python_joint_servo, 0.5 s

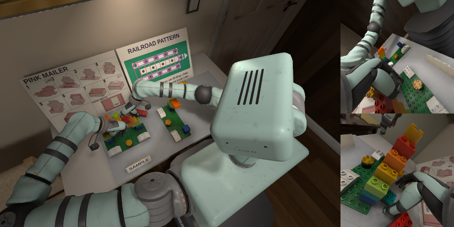R joints 74 0 -52 54 97 -74 -2, 473 189 49, -16 2 -99, 16 99 -1, 63, tips 12 2 104, 18 77 105, 3 77 105. L joints 56 91 -56 120 142 -67 -41, 371 252 133, -2 -1 -100, 2 100 -1, 0, tips 18 -36 68, 15 -37 103, 5 -37 63. Torso joints 252. Base. Camera 35 232 798, 42 -28 -86, -50 -86 4
right.servo_j([1.299, 0.005, -0.907, 0.944, 1.685, -1.299, -0.040])
right.gripper.move(0.063)
right.move_thumb(0.012, 0.002, 0.104)
right.move_index(0.018, 0.077, 0.105)
right.move_middle(0.003, 0.077, 0.105)
left.servo_j([0.982, 1.594, -0.971, 2.102, 2.481, -1.165, -0.720])
left.gripper.move(0.000)
left.move_thumb(0.018, -0.036, 0.068)
left.move_index(0.015, -0.037, 0.103)
left.move_middle(0.005, -0.037, 0.063)
torso.move(0.252)
base.move(0.000, 0.000, 0.000)

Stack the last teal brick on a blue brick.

right.servo_j([1.288, -0.001, -0.912, 0.939, 1.668, -1.282, -0.053])
right.gripper.move(0.055)
right.move_thumb(0.012, 0.008, 0.104)
right.move_index(0.018, 0.072, 0.105)
right.move_middle(0.003, 0.071, 0.105)
left.servo_j([0.981, 1.594, -0.970, 2.101, 2.482, -1.164, -0.722])
left.move_thumb(0.018, -0.037, 0.068)
left.move_index(0.015, -0.038, 0.103)
left.move_middle(0.005, -0.037, 0.062)
